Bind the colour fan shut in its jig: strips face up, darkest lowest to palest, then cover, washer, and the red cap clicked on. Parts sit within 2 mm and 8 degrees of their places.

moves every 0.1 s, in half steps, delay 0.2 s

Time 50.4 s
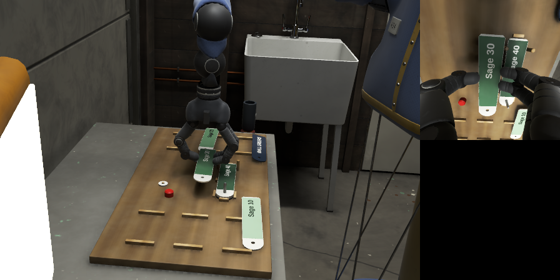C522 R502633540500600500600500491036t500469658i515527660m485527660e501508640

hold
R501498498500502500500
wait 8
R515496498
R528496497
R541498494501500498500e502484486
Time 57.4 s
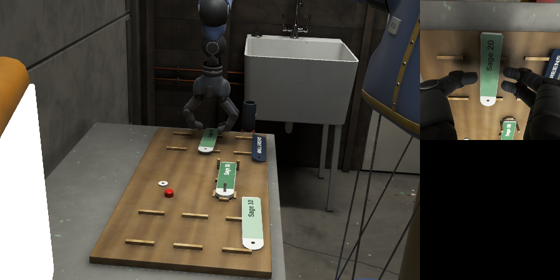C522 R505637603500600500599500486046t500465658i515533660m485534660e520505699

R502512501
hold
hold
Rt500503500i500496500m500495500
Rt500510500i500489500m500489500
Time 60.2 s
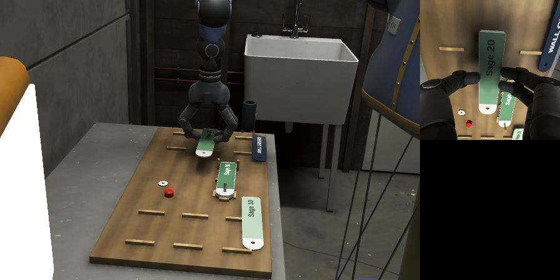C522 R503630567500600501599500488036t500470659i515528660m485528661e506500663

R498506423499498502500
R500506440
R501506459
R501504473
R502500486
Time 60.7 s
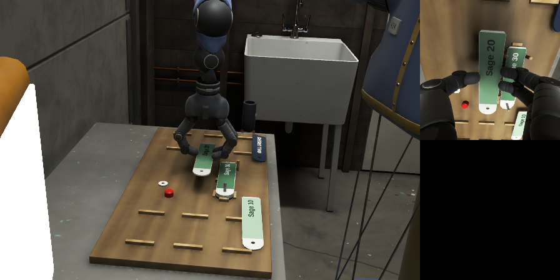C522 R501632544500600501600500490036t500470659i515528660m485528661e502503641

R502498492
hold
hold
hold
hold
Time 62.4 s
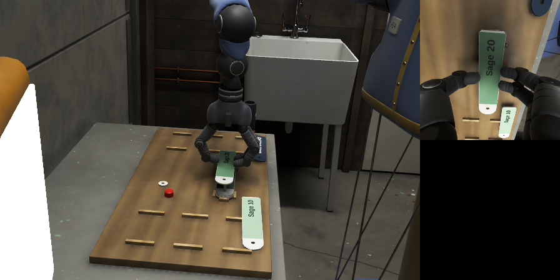C522 R515633538500600500600500490036t500470659i515528660m485528661e501504634

R502506499
R502512499
R502518499
R502520499
R501518498e499510498
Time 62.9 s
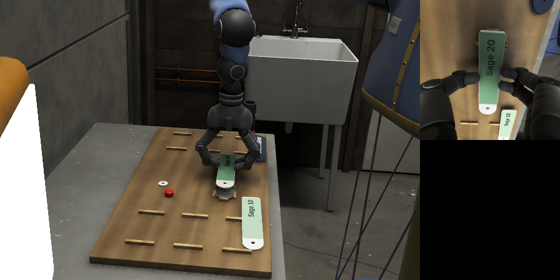C522 R516636538500600500600500490036t500470659i515528660m485528661e501506634

R501514498
R502508499499500502500
R502504501
R502500501
hold
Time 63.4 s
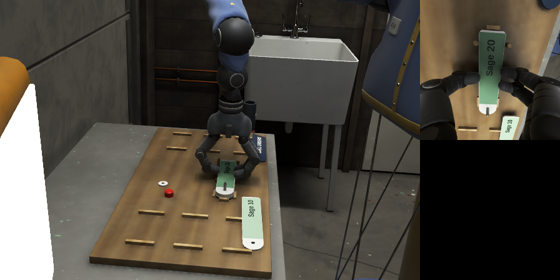C522 R516641537500600500600500490036t500470659i515528660m485528661e500509633

Rt500507495i500495498
Rt500506497i500496499m500496499
Rt500502499i500499499m500498499
Rt500499501i500501500m500501500
Rt500497501i500502500m500502500
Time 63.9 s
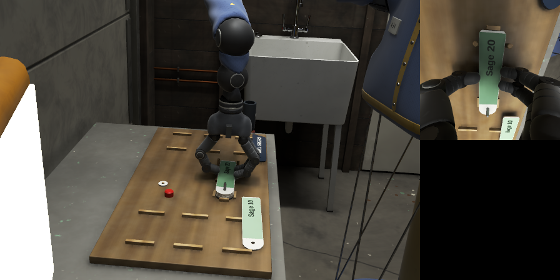C522 R516641538500600500600500490036t500470659i515528661m485528661e500509633

Rt500496500i500504500m500504500
Rt500497500
Rt500499500
hold
R502494499
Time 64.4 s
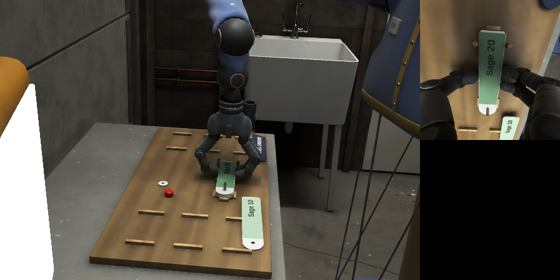C522 R516641538500600500600500490043t500466659i515532660m485532661e500509633

R502480499t500501499
R501464498t500499499i500502499m500502499
R501456498i500502500
R503458495
R510468480
R513480458
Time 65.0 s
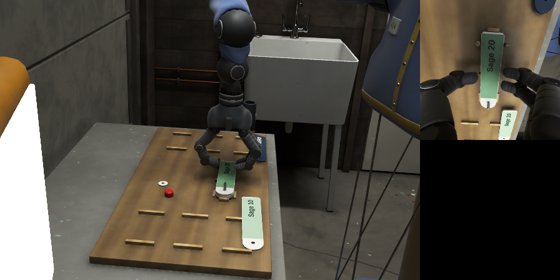C522 R516635538499600500600501490045t500466658i515533660m485533660e501505634

R522490425500498500500e501500426
R530496396e505500398
R534496383500498500500
R533496385500498500500
R531496401500498500500
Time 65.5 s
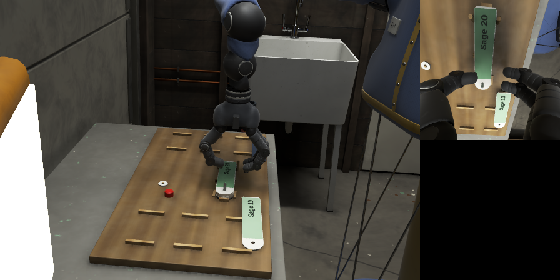C522 R520630523500600500600500491046t500465658i515533660m485534660e501503619

R527496414499498502500
R521496431
R517496446
R512496464498498499500e508500469
R508498477
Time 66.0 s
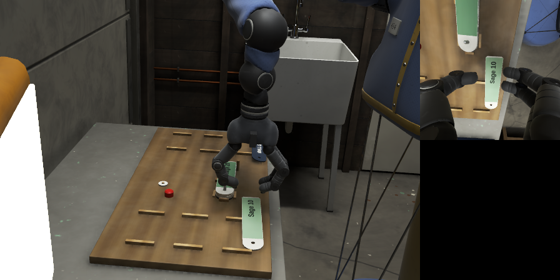C522 R527630497500600501600500493046t500465658i515533660m485534660e505505594

R505498491
hold
hold
hold
hold
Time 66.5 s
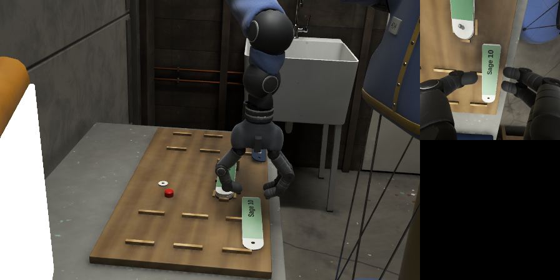C522 R528630492500600500600500494046t500465658i515533660m485534660e506505590

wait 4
R504510499504500501500
R505524497508500500500e511496466
R503536495508500500500e519484453
R502540494506498500500e515498461
R502538499504498499500
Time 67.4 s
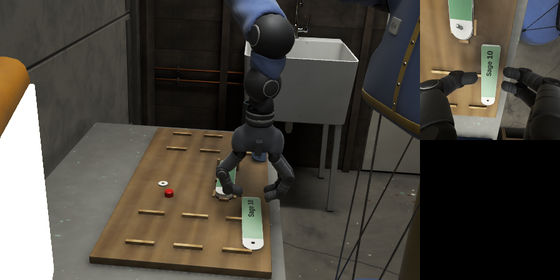C522 R529632492500600503600500494046t500465658i515533660m485534660e507504586

R500530500502500501500
R500520500
R502514501
hold
hold
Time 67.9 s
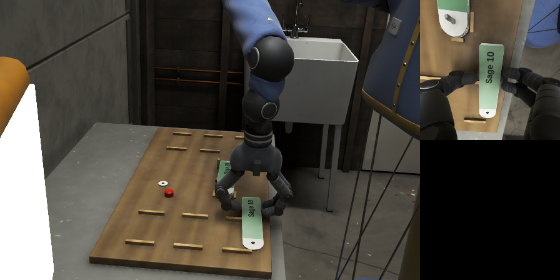C522 R528642492500600506600500494046t500465658i515533660m485534660e509506580

Rt500503500i500495500m500496500
Rt500510500i500489500m500489500
Rt500506500i500495499
Rt500499500i500495499m500499500
Rt500501498i500498498m500500499
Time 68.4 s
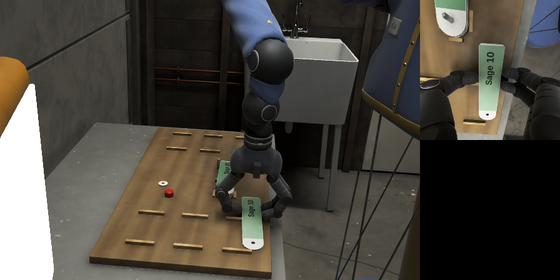C522 R528643492500600506600500494038t500469659i515529660m485530660e509507580

Rt500504498i500497499m500498498
Rt500503499i500499500m500498499
Rt500503499i500498500m500496499
Rt500504499i500498500m500495499
hold
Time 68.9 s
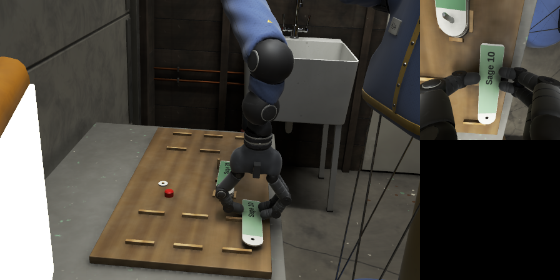C522 R528643492500600506600500494034t500470658i515525659m485529660e509507580

Rt500505498i500498499m500494498
Rt500506498i500498499m500493498
R502490499i500497499m500492497
R502476499t500506498
R502458501
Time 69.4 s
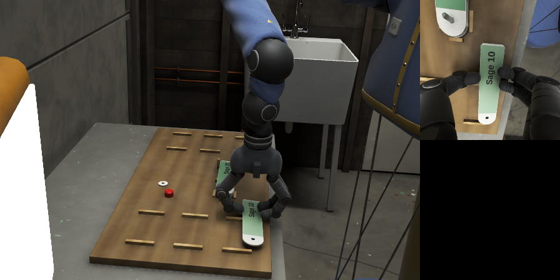C522 R528642492500600506600500494032t500471658i515522658m485529661e509507580

R503446505
R503450519
R503464542e490472543
R503482580501502498500e480482573
R503492611501502496500t500506498i500499500m500490497e476488597
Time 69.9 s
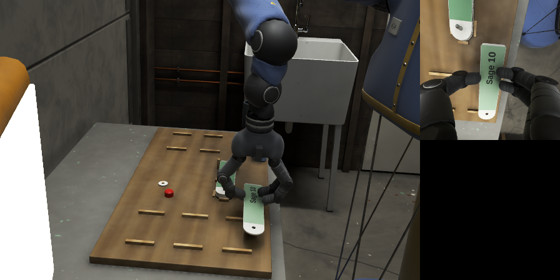C522 R529632493500600506600500494031t500472658i515520658m485529661e509500584

R504498623501502496500
R506498618501502496500
R507500605
R505502590503500497500e490500582
R505506572503500497500e495498565
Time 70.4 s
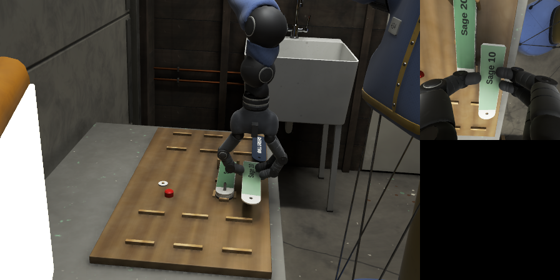C522 R530630521502600506600498493030t500472659i515519658m485529661e504497609

R504508555503502497500
R504508538
R501504525
R503502513
hold
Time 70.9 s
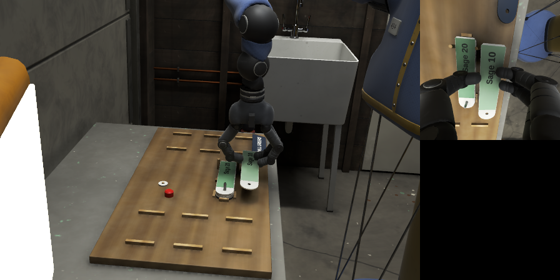C522 R531632539504600506600496492030t500472659i515519658m485529661e502497626

hold
hold
hold
hold
hold
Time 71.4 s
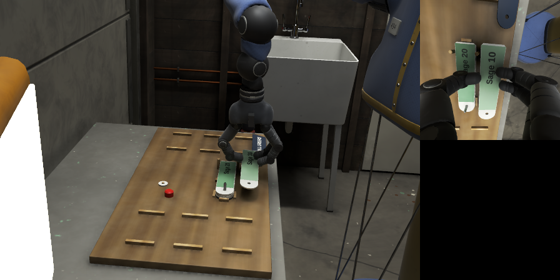C522 R531633541505600507600496492030t500472659i515519658m485529661e502497627

R489498501498500499500
R475498501496500499500
R462500504494500498500
R453500504494500500500
R455500504494500500500
R464500503494500500500
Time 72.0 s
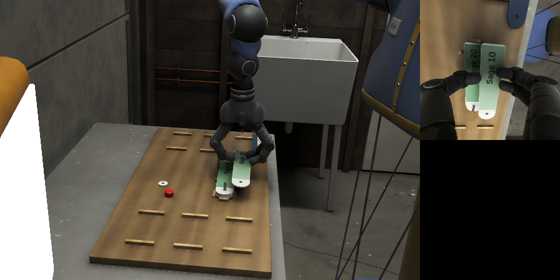C522 R524633542505600504600495492030t500472659i515519658m485529661e502498632

R477500502e500500523
R485500500498500499500
R494500498
R498502499
R501504498499500502500
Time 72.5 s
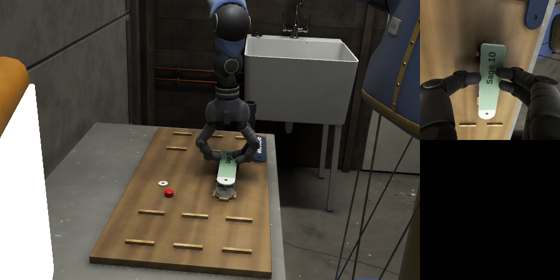C522 R516634543506600500600494492030t500472659i515519658m485529661e502499638

R502508499t500505498m500490495
R502516499
R502522499
R502522499
R502516499
